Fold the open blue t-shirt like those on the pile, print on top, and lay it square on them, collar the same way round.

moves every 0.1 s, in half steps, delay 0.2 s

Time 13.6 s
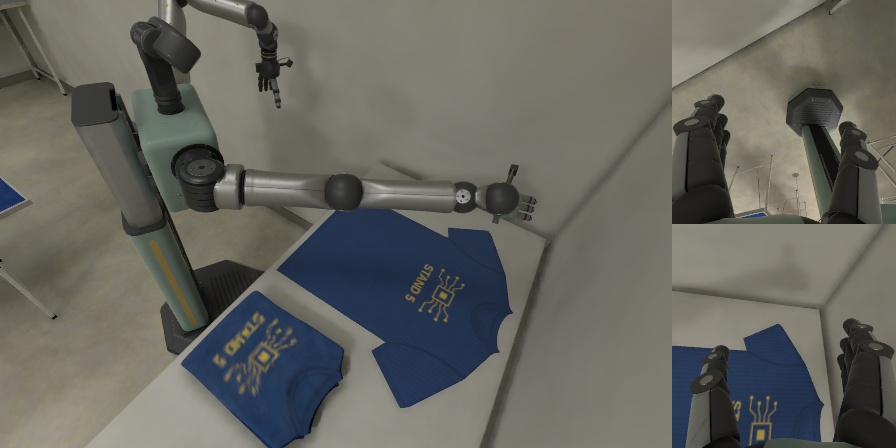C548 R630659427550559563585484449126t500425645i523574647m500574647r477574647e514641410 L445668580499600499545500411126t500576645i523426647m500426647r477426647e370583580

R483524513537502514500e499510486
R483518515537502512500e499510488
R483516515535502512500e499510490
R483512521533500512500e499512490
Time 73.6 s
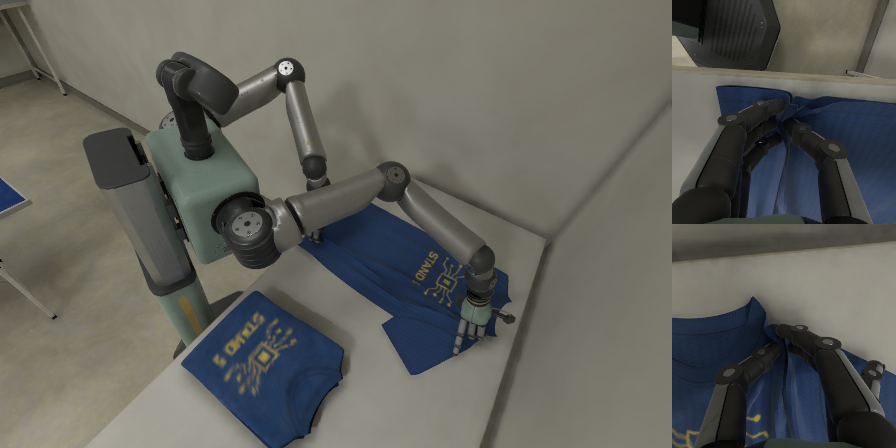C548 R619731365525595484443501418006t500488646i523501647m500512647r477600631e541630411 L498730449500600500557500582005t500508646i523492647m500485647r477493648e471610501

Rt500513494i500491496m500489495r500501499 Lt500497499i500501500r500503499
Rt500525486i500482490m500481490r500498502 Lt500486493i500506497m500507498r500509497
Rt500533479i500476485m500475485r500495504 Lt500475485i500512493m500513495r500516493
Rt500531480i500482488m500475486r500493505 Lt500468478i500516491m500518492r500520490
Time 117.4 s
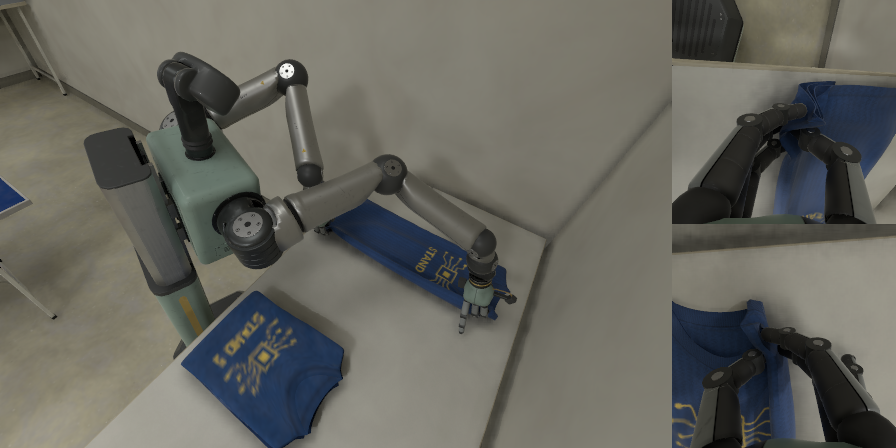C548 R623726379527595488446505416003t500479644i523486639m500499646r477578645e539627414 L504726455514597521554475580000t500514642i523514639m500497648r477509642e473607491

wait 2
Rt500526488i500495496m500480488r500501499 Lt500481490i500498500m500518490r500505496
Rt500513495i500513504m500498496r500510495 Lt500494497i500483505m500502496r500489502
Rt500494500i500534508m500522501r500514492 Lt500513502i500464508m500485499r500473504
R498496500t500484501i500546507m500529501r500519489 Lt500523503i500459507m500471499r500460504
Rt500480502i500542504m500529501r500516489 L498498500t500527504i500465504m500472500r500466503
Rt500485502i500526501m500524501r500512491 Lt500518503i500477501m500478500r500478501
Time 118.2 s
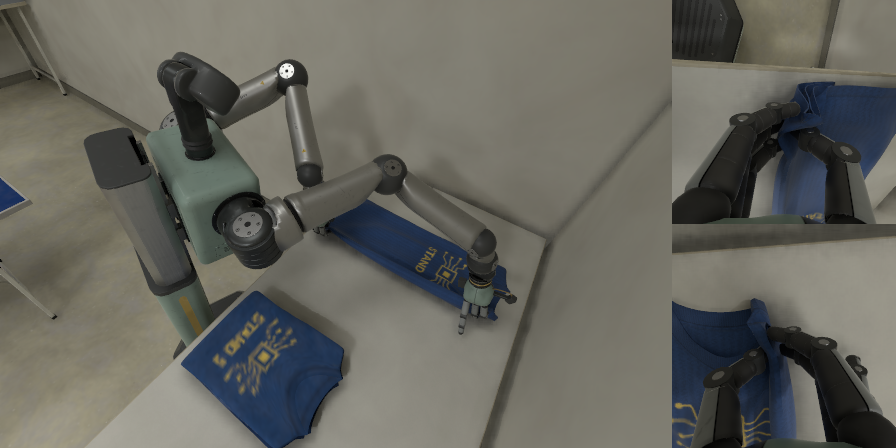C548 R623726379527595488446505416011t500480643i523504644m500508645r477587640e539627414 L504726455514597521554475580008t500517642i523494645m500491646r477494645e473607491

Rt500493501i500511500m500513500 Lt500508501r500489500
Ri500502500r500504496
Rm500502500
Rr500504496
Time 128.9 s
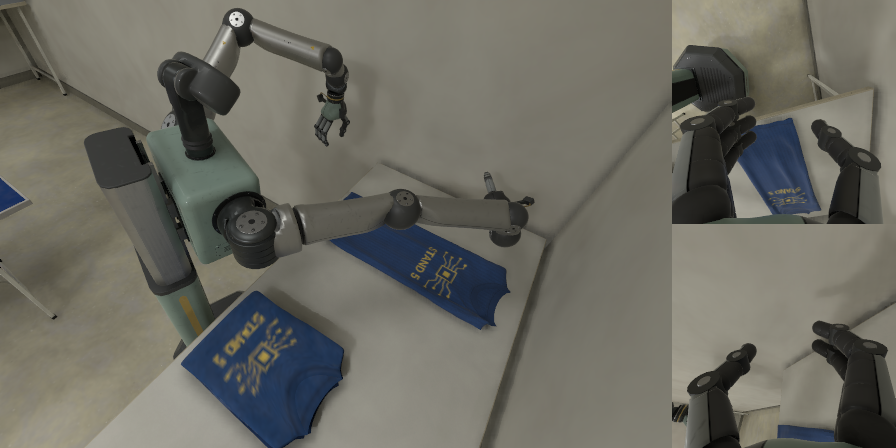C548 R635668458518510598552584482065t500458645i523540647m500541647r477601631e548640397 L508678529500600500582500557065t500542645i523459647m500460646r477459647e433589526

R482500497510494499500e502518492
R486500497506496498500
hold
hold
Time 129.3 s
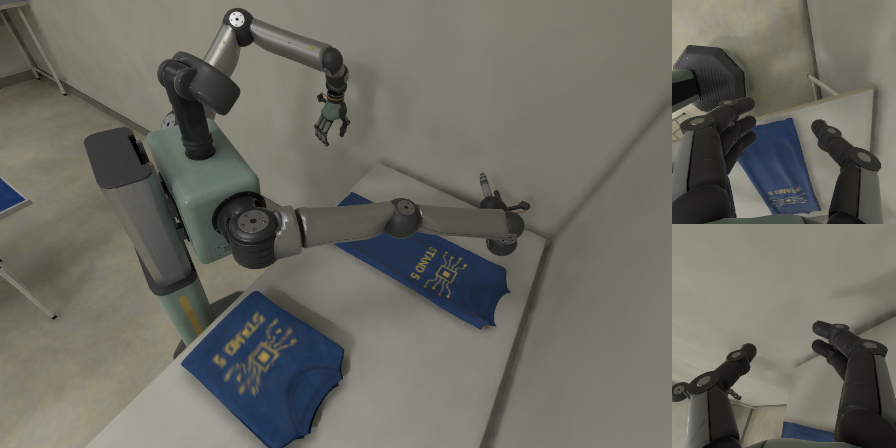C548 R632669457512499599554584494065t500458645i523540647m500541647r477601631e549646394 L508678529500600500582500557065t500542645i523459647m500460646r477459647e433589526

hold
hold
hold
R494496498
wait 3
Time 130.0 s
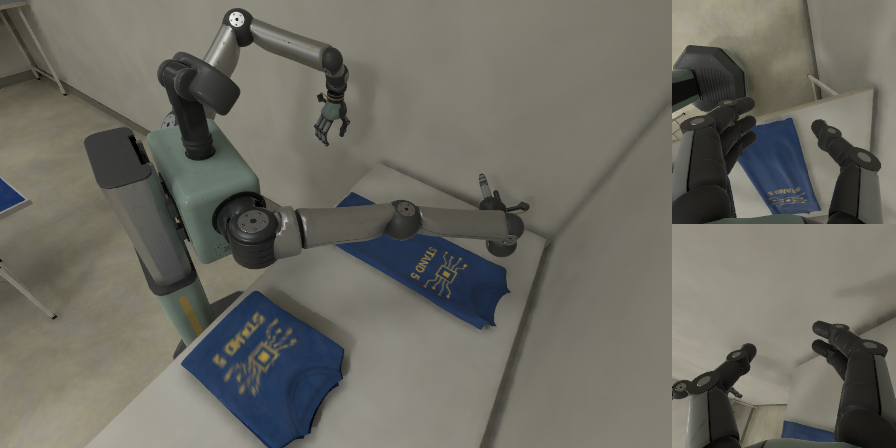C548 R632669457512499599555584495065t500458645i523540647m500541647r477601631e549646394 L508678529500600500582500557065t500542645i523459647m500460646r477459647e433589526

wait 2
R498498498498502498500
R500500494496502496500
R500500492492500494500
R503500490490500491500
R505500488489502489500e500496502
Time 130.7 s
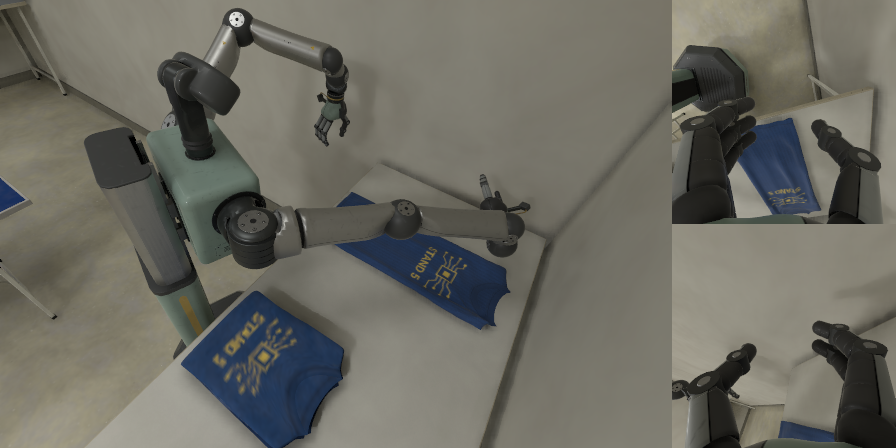C548 R633669456513501599557582492065t500458645i523540647m500541647r477601631e549645393 L508678529500600500582500557065t500542645i523459647m500460646r477459647e433589526

R507500486487502489500e498496506
R509500487487500487500e500500502
R511500483483500485500
R513500479481502483500e500496502
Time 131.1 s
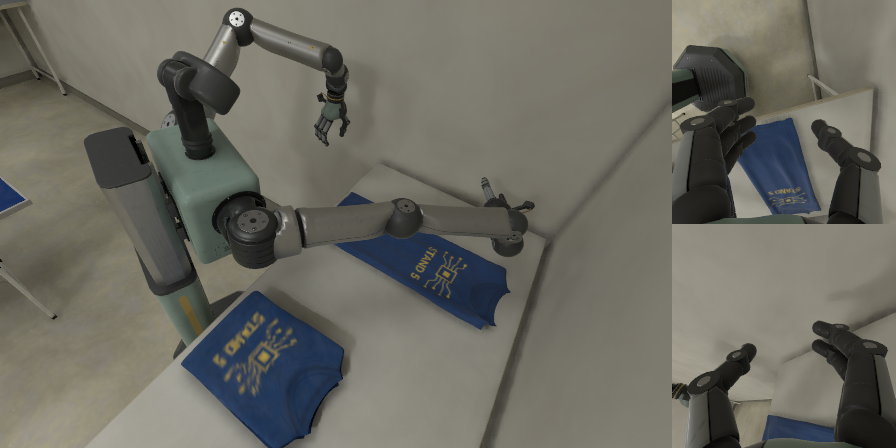C548 R635670454514508599562577485065t500458645i523540647m500541647r477601631e549644394 L508678529500600500582500557065t500542645i523459647m500460646r477459647e433588526

R515496477479502481500e500494504
R515494477477500479500e500494502
R516492475475500476500e500492500
R518490473473498476500e500494500
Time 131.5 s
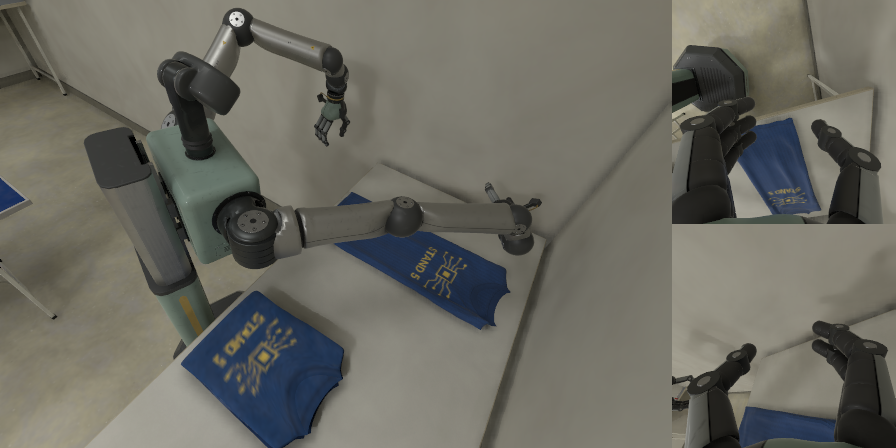C548 R640670449516522596573562473065t500458645i523540647m500541647r477601631e549642394 L508678529500600500582500557065t500542645i523459647m500460646r477459647e433589526

R518486473473498476500e500494502
R518482473471498474500e500492504
R520480473468496472500e498492504
R520476475466494470500e500490502
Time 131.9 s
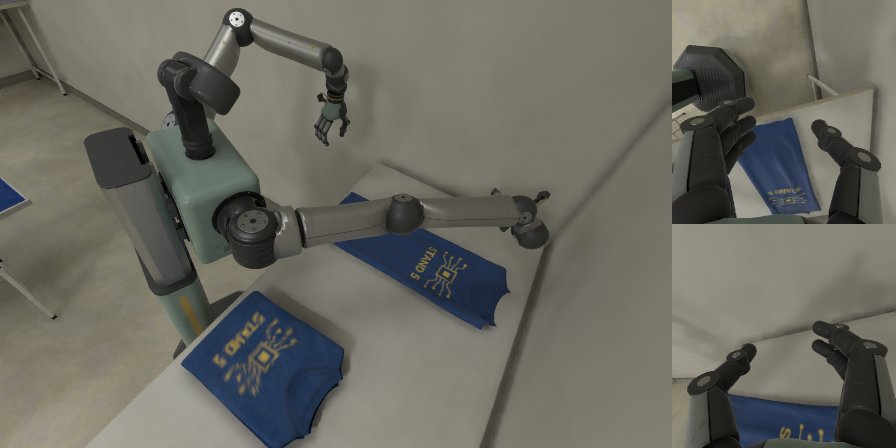C548 R645668443521538590584540464065t500458645i523540647m500541647r477601631e549640394 L508678529500600500582500557065t500542645i523459647m500460646r477459647e433589526

R518472475466494470500e498488502
R515468477466494470500e498490506
R515464481462492470500e498490506
R513462485460490470500e498490506
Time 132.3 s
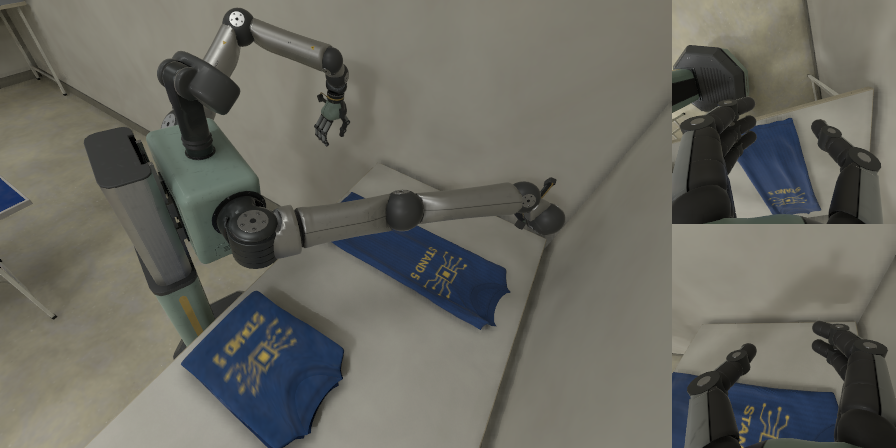C548 R650663437527555579592510461065t500458645i523540647m500541647r477601631e548638396 L508678529500600500582500557065t500542645i523459647m500460646r477459647e433589526

R511460487460488470500e498486504
R511456489456486467500e498488506
R508456494454486469500e498490508
R504456500454484471500e500490506
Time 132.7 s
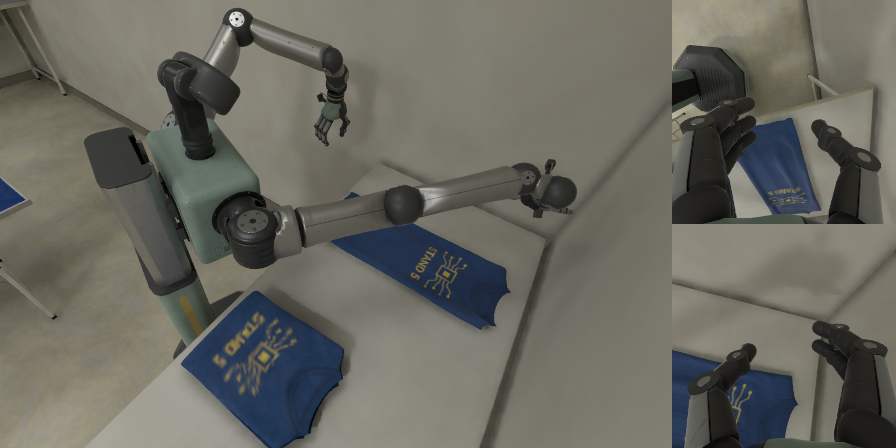C548 R654655434536570562593477472065t500458645i523540647m500541647r477601631e548636397 L508678529500600500582500557065t500542645i523459647m500460646r477459647e433589526

R502456504454482471500e496488508
R498460506452482473500e493490510
R495460510450482473500e495490512
R493464514447482475500e495490512
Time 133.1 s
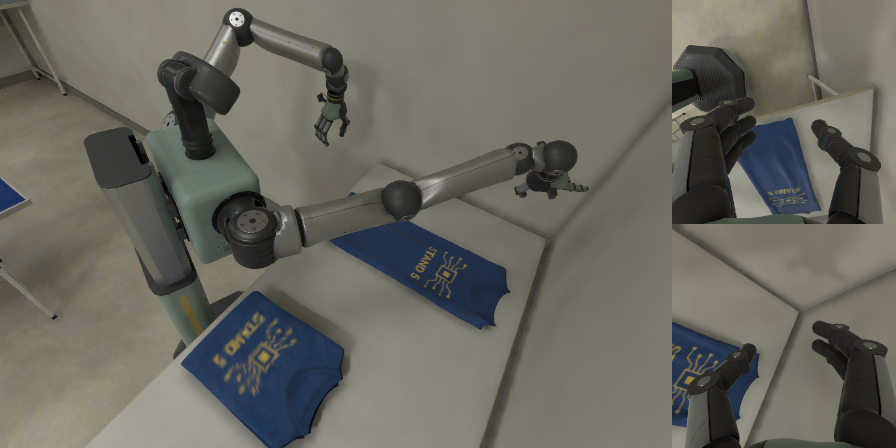C548 R656647434546580539587451497065t500458645i523540647m500541647r477601631e547634399 L508678529500600501582500557065t500542645i523459647m500460646r477459647e433588526

R491468517447482477500e495492512
R489474519445480479500e495492512
R489480519445480481500e497488512
R487482521443482483500e491490513
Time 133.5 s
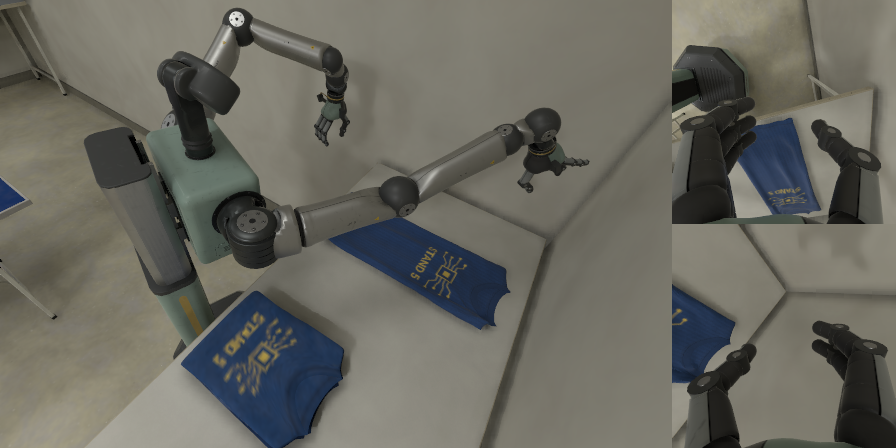C548 R655640437557581514575442532065t500458645i523540647m500541647r477601631e546634402 L508678529500600500582500557065t500542645i523459647m500460646r477459647e433589526

R485488519443482485500e493492514
R485492519443482487500e491494513
R485498517443484487500e495498514
R483502515441486488500e493498516
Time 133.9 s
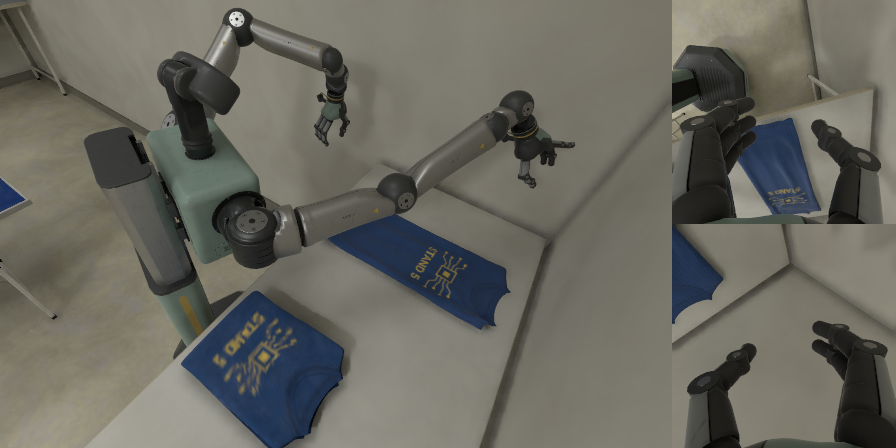C548 R653637441567573488561455565065t500458645i523540647m500541647r477601631e545633404 L508678529500600500582500557065t500542645i523459647m500460646r477459647e433589526

R485506509440486490500e495496514
R485506509440488492500e491496517
R486510503442490493500e495500516
R486512501442490495500e493502514
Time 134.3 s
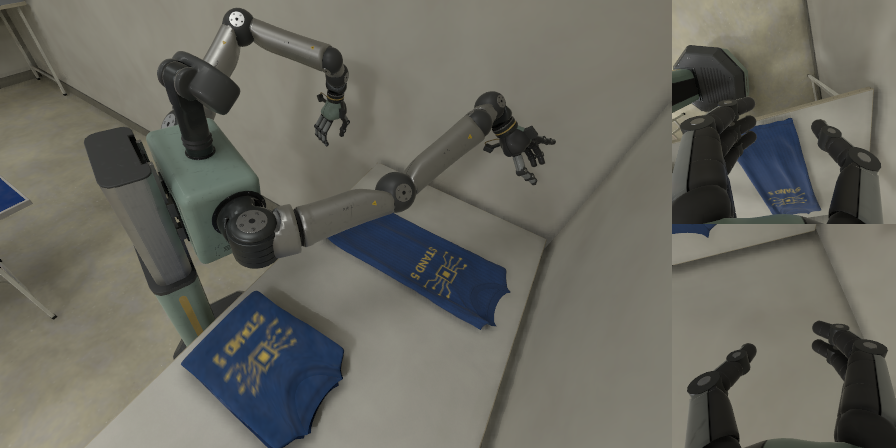C548 R651638444575556465551485585065t500458645i523540647m500541647r477601631e544634406 L508678529500600500582500557065t500542645i523459647m500460646r477459647e433588526

R488512495444494497500e493504518
R486512493444494497500e493500516
R489514491444496497500e495504516
R491512485444498497500e495508514
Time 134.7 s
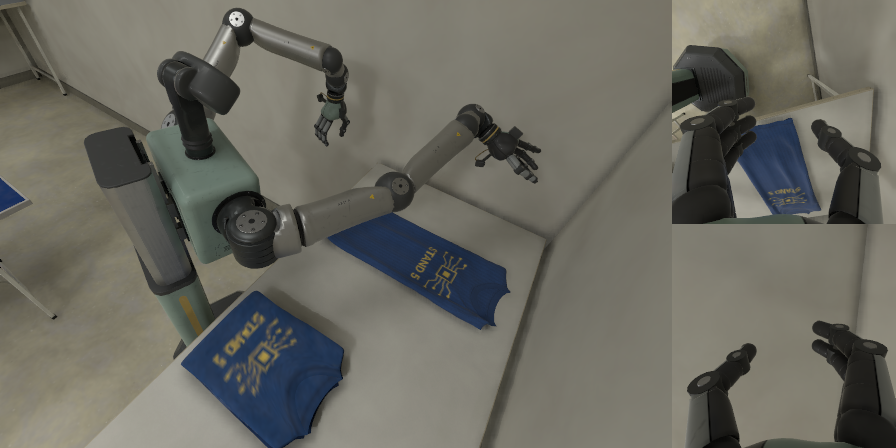C548 R649641444580534450545520587065t500458645i523540647m500541647r477601631e544635407 L508678529500600500582500557065t500542645i523459647m500460646r477459647e433589526

R491510485448498497500e495506514
R491508481448500497500e495506512
R491506479450502497500e495508512
R491506477454502497500e497508510
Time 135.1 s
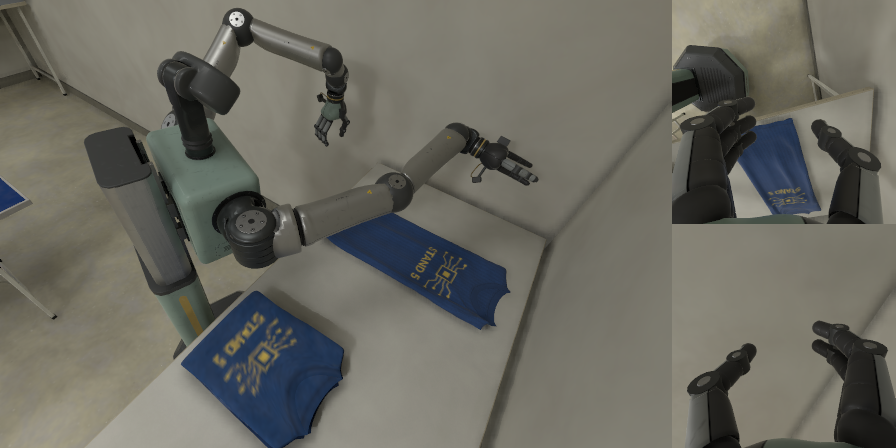C548 R648643441581508443546552572065t500458645i523540647m500541647r477601631e544636408 L508678529500600500582500557065t500542645i523459647m500460646r477459647e433588526

R493502478456504497500e495508512
R493500478456504497500e495508512
R493500480460504500500e495508510
R493498480462506500500e500510508
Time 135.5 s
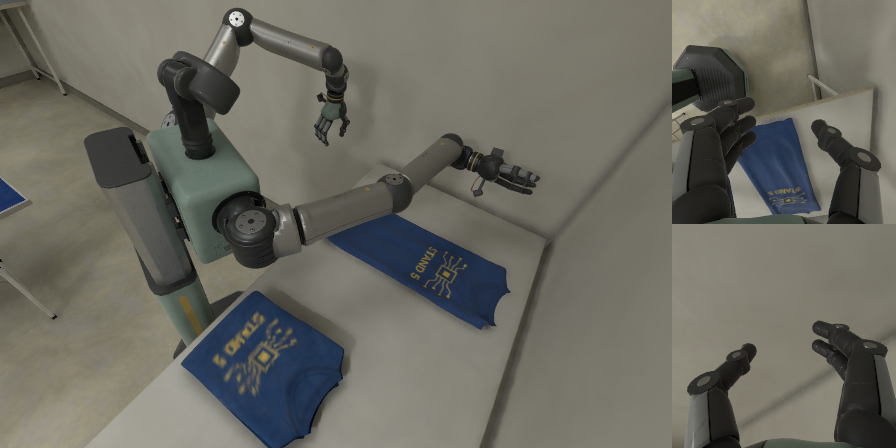C548 R648644437580486442548573549065t500458645i523540647m500541647r477601631e544638408 L508678529500600500582500557065t500542645i523459647m500460646r477459647e433589526

R493494480464506498500e498508508
R493496480466506498500e498508508
R493494480470506496500e497510510
R493494482472506496500e498510508
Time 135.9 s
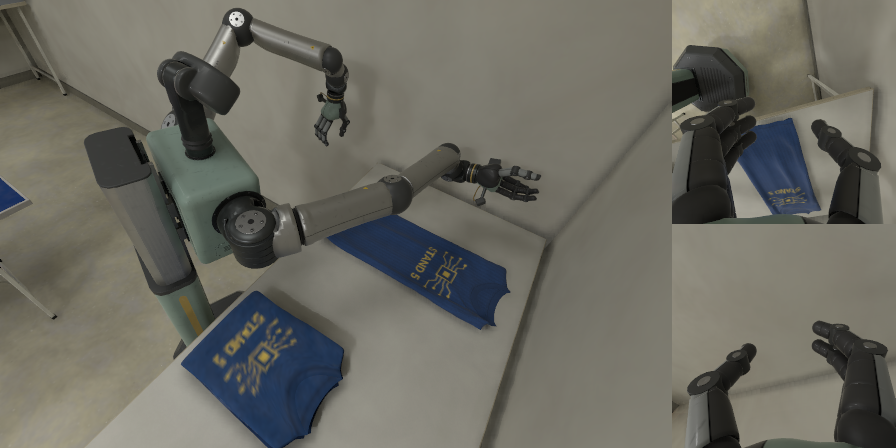C548 R647643433578469445551582525065t500458645i523540647m500541647r477601631e544638408 L508678529500600500582500557065t500542645i523459647m500460646r477459647e433588526

R493494484474504498500e498506504
R493492486478504499500e498506506
R495494488480504499500
R495494490482504499500
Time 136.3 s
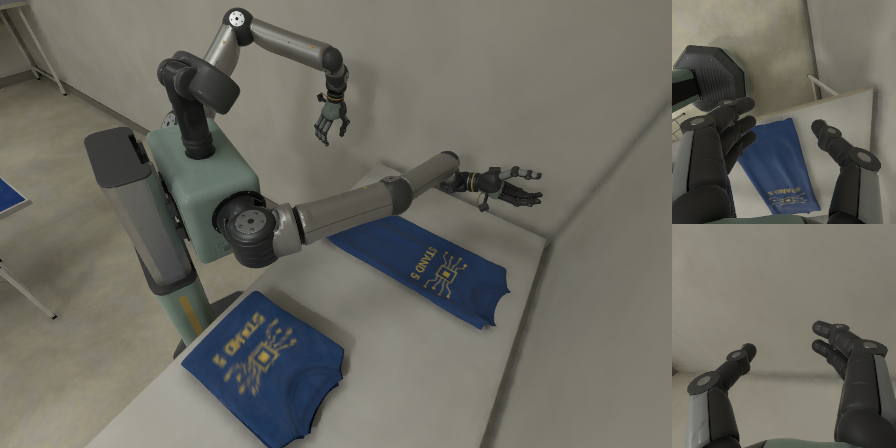C548 R647642430575457450553584507065t500458645i523540647m500541647r477601631e544639407 L508678529500600500582500557065t500542645i523459647m500460646r477459647e433589526

R495494490486504497500
R494494492490504497500
R494496494492502500500e495506512
R494496496494502500500
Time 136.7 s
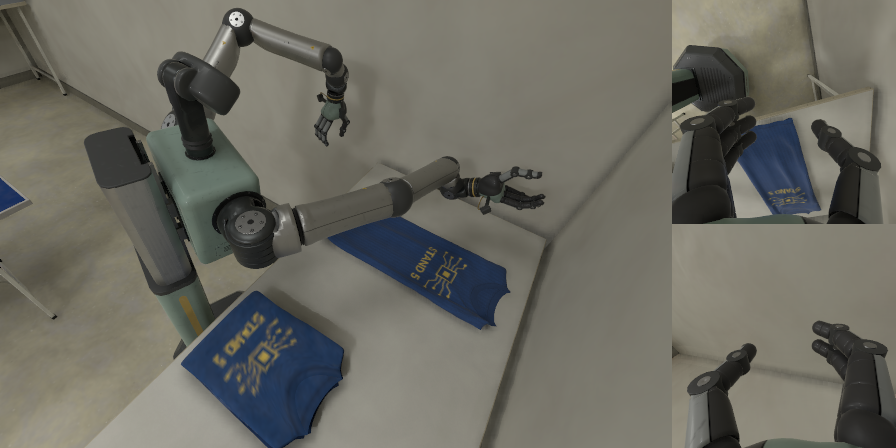C548 R647641428573450454554584496065t500458645i523540647m500541647r477601631e544639407 L508678529500600500582500557065t500542645i523459647m500460646r477459647e433589526

hold
hold
hold
hold
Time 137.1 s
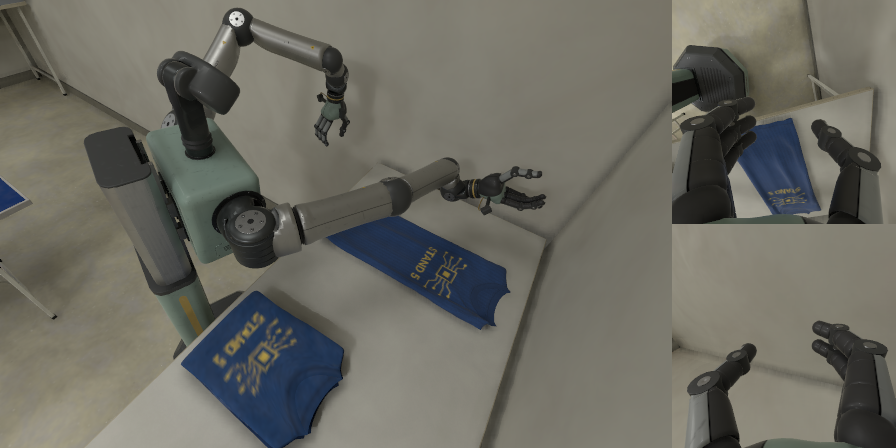C548 R646640428573449454555584494065t500458645i523540647m500541647r477601631e544640408 L508678529500600500582500557065t500542645i523459647m500460646r477459647e433589526

hold
R494498496
hold
R496498496
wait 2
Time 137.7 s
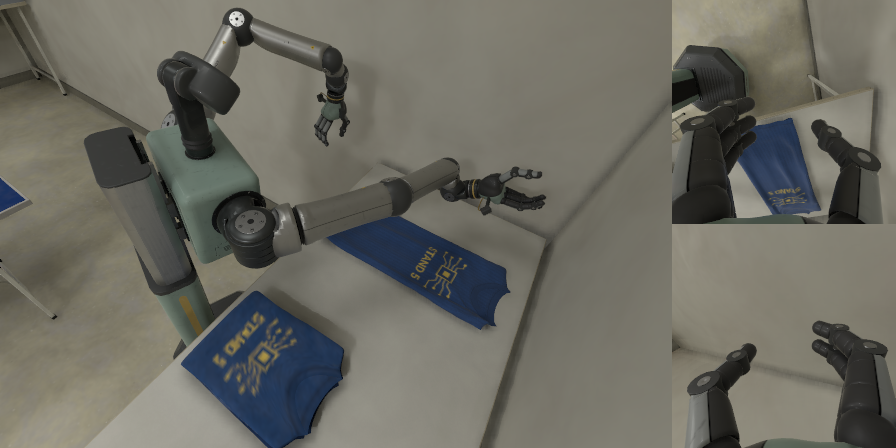C548 R646641428573449454554584494065t500458645i523540647m500541647r477601631e544640407 L508678529500600500582500557065t500542645i523459647m500460646r477459647e433589526

hold
R496500500
R498502504502498504500
R501504510504494508500
R503506516507492514500
R504512526509492519500
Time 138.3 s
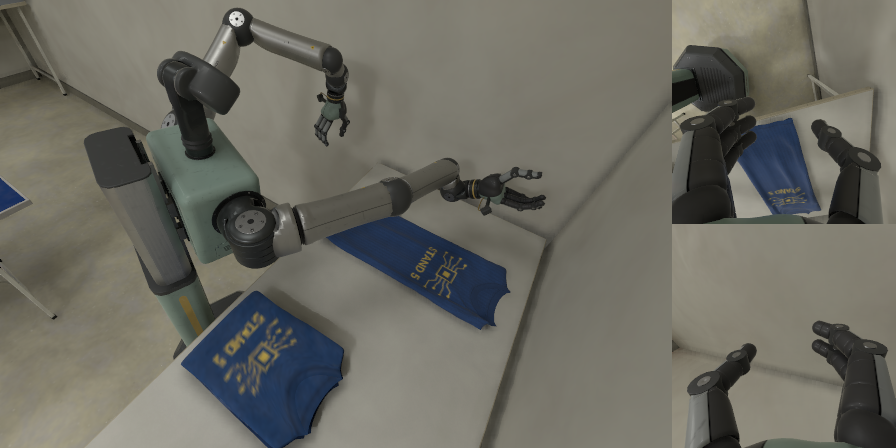C548 R647641428574450455554584494065t500458645i523540647m500541647r477601631e544640408 L508678529500600500582500557065t500542645i523459647m500460646r477459647e433589526

R506514536509490523500
R505520546510486527500e489482513
R501524554512482533500e491474517
R496528566512480537500e489472517
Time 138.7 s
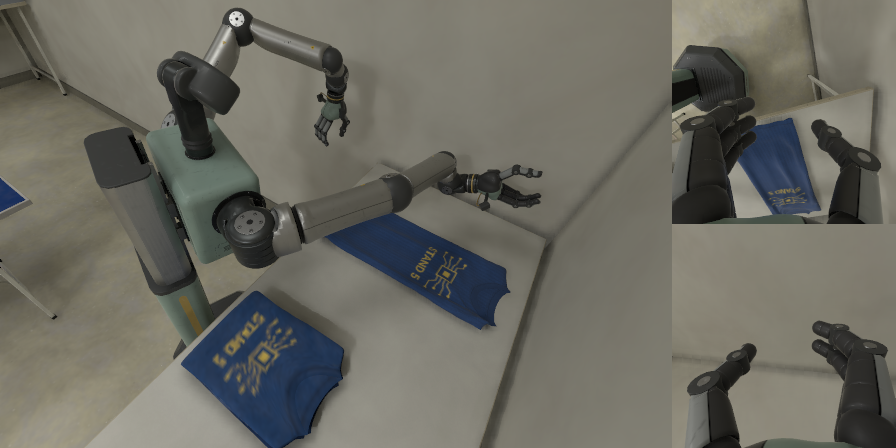C548 R649645436584465458540592503065t500458645i523540647m500541647r477601631e543635408 L508678529500600500582500557065t500542645i523459647m500460646r477459647e433589526

R488532571510478539500e489470513
R479538581509476543500e485468513
R467540588507474547500e485466515
R454540595505470550500e485460515
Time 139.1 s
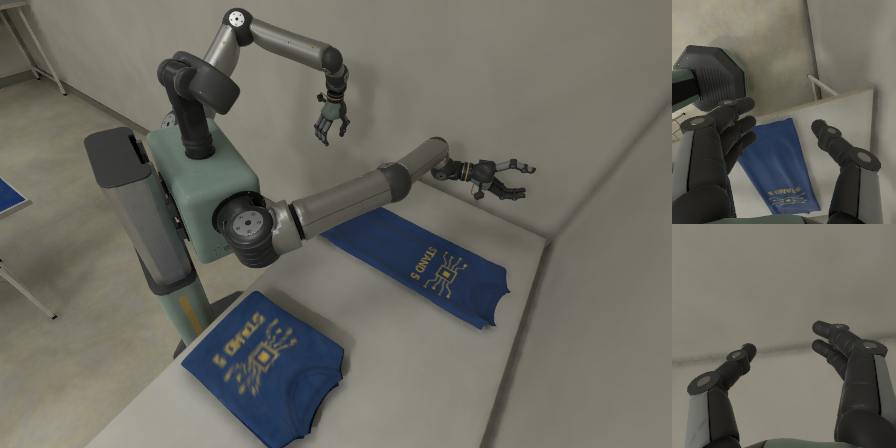C548 R648653451595493471512598515065t500458645i523540647m500541647r477601631e541628411 L508678529500600500582500557065t500542645i523459647m500460646r477459647e433589526

R438542598503468552500e483460513
R422542596501468552500e481460513
R408542591499468552500e481464513
R395540584495468552500e477462513
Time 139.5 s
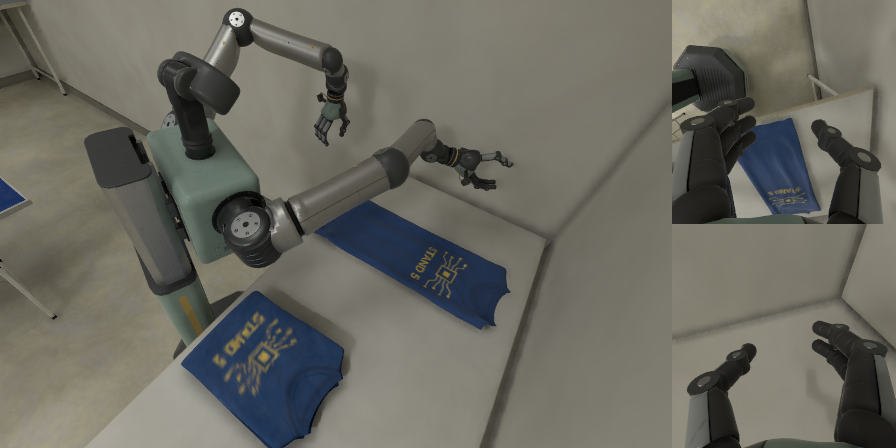C548 R637663473595529493472595515065t500458645i523540647m500541647r477601631e537618413 L508678529500600500582500557065t500542645i523459647m500460646r477459647e433589526

R383538575493468552500e475464513
R370532564491466552500e477462511
R363528552487466551500e475464509
R359524538485468549500e475466511
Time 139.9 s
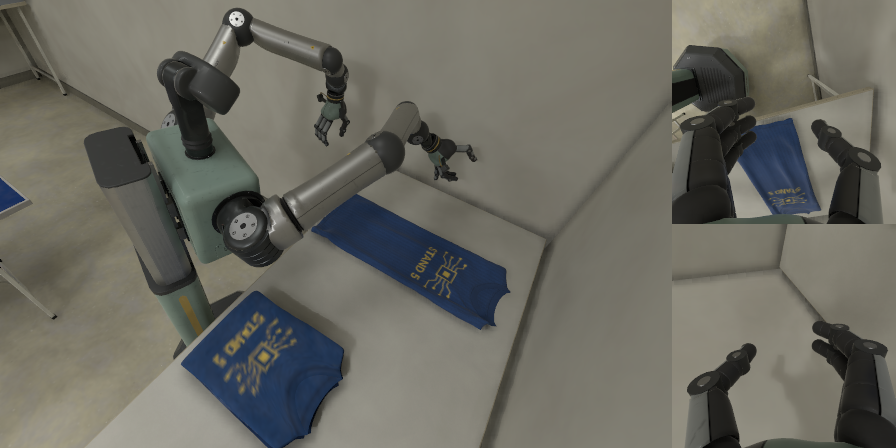C548 R612673491577563512437578499065t500458645i523540647m500541647r477601631e532609414 L508678529500600500582500557065t500542645i523459647m500460646r477459647e433589526

R360520524485470547500e475468511
R365514510483474545500e473470508
R368510500483476543500e475474509
R376504491484478539500e478476507
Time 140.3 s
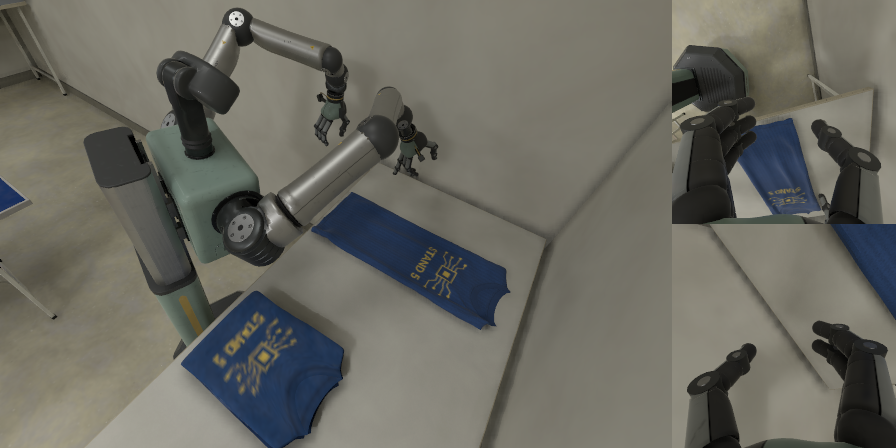C548 R581678498547586518418550473065t500458645i523540647m500541647r477601631e526600415 L508678529500600500582500557065t500542645i523459647m500460646r477459647e433589526

R387500485484480535500e480480507
R397498480484482531500e479482509
R411496479484484527500e482484507
R427494478487488523500e484488507
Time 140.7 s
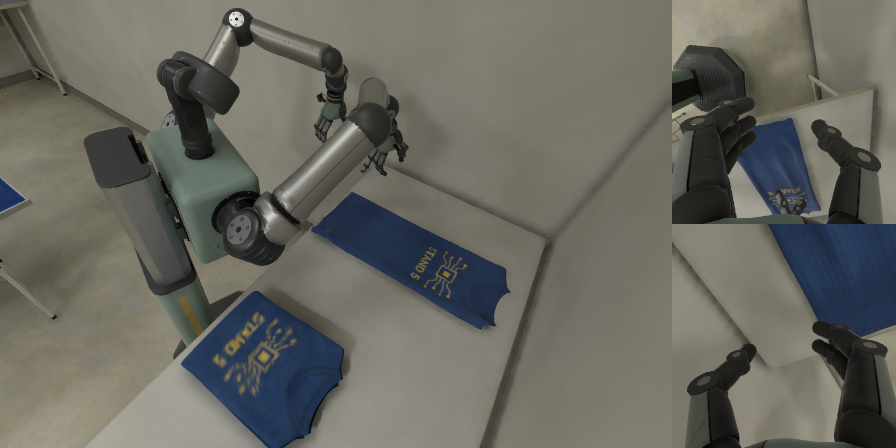C548 R554680496520597511414523454065t500458645i523540647m500541647r477601631e522594415 L508678529500600500582500557065t500542645i523459647m500460646r477459647e433589526

R437494478489490521500e488492507
R453494483491492515500e490496505
R467494488493494512500e492498508
R481496491e496500506
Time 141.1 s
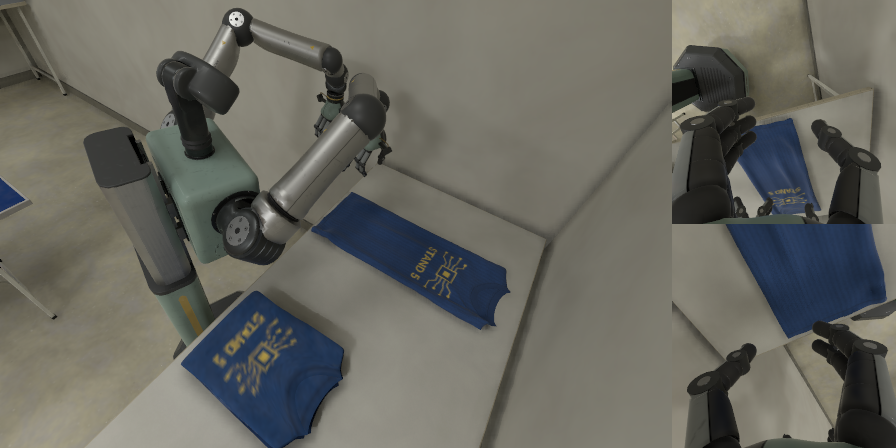C548 R539679491504600502417504445065t500458645i523540647m500541647r477601631e519591415 L508678529500600500582500557065t500542645i523459647m500460646r477459647e433589526

hold
hold
hold
hold
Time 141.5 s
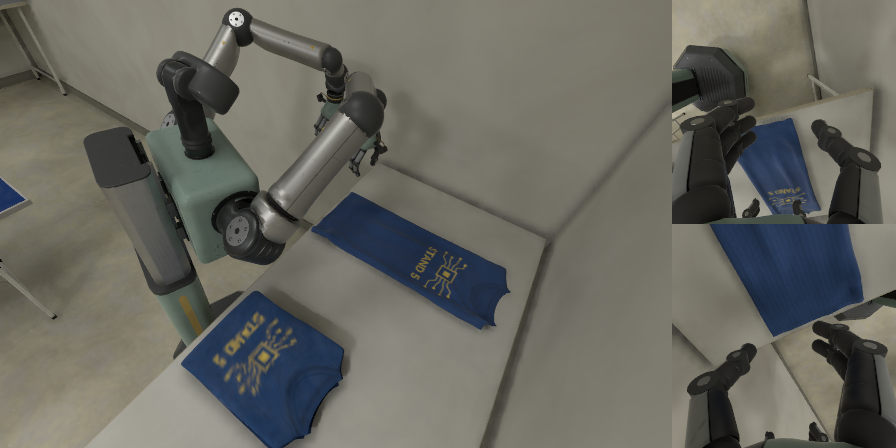C548 R535678490500600500418500443065t500458645i523540647m500541647r477601631e518590415 L508678529500600500582500557065t500542645i523459647m500460646r477459647e433589526

hold
R500500498
hold
hold
R500498496
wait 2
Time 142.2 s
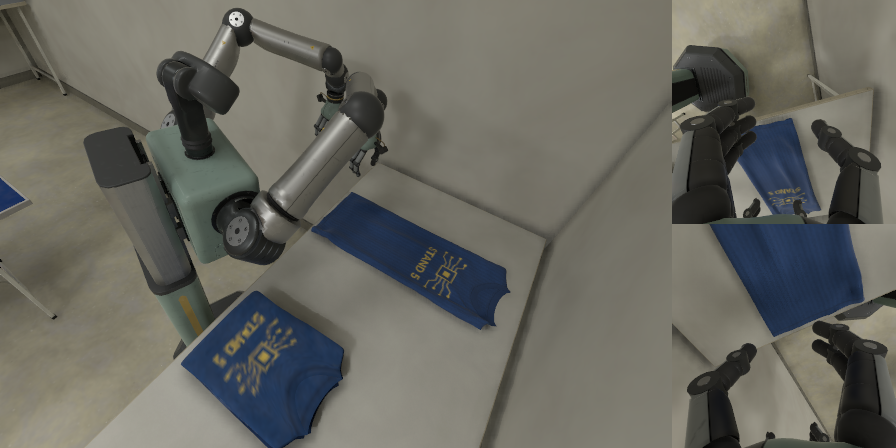C548 R535679490500600500418500443065t500458645i523540647m500541647r477601631e518591415 L508678529500600500582500557065t500542645i523459647m500460646r477459647e433589526

B501502496
B502506489
B504511480
B506515472
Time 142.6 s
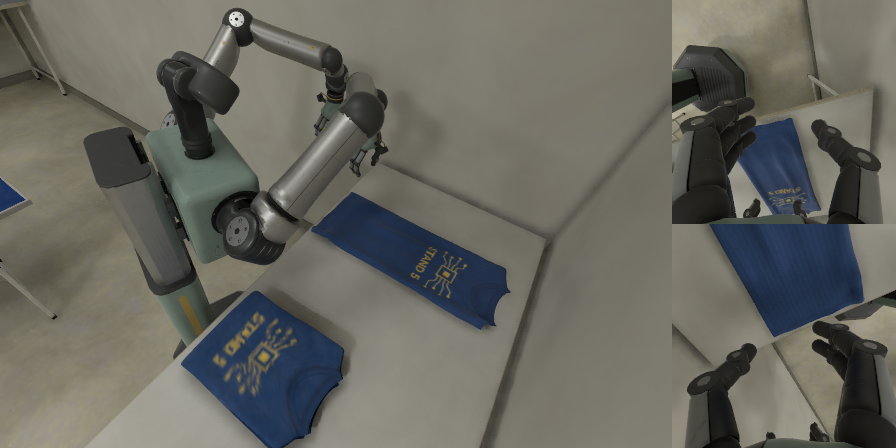C548 R536678489500600500417500444065t500458645i523540647m500541647r477601631e518591415 L509678529500600500583500556065t500542645i523459647m500460646r477459647e435589527

B509520464
B510524456
B512527450
B514531442
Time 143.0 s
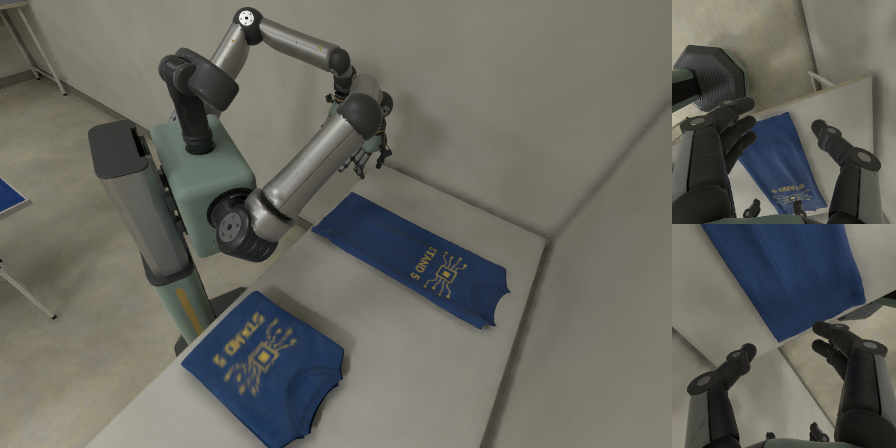C548 R541679486500600500412500452065t500458645i523540647m500541647r477601631e516591413 L518678527500600500587500548065t500542645i523459647m500460646r477459647e445589533

B515533437
B516536432
B518539427
B519540424
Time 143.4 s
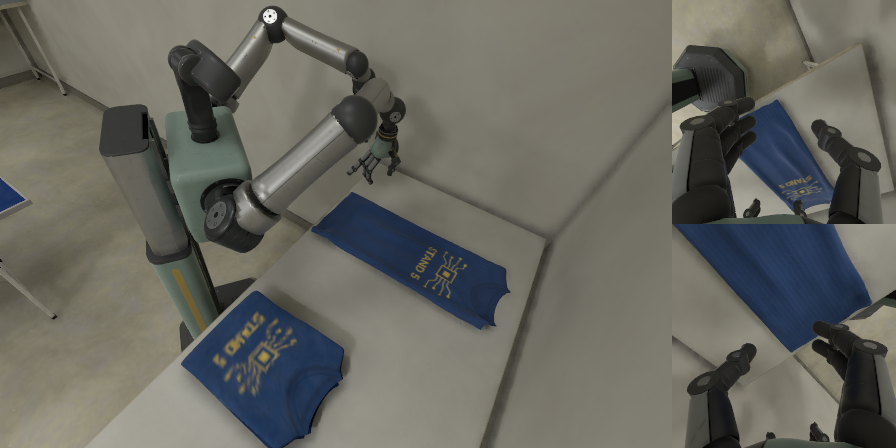C548 R550679477500600500405500468065t500458645i523540647m500541647r477601631e513591410 L535678522500600500595500532065t500542645i523459647m500460646r477459647e466589541

B520542420
B520543419
B520543419
B521543418
